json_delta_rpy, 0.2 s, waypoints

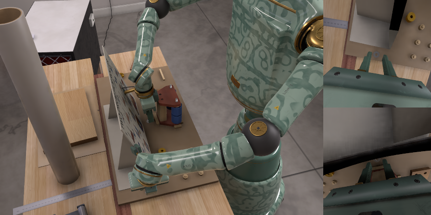R 455 -80 43, -9 1 -100, -9 -100 0, 32. L 558 225 57, -4 -35 -93, -100 9 0, 32. Base. Camera 679 791 959, -21 -68 -70, -94 33 -3

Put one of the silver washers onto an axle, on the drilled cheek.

{"right": {"position": {"x": -1.9, "y": 0.7, "z": -18.0}, "rotation": {"roll": -0.3, "pitch": 0.3, "yaw": -0.3}}, "left": {"position": {"x": -0.5, "y": 0.8, "z": -0.3}, "rotation": {"roll": 0.4, "pitch": 0.0, "yaw": 0.0}}, "base": {"forward": 0.0, "left": 0.1, "turn_left": 0.0}}
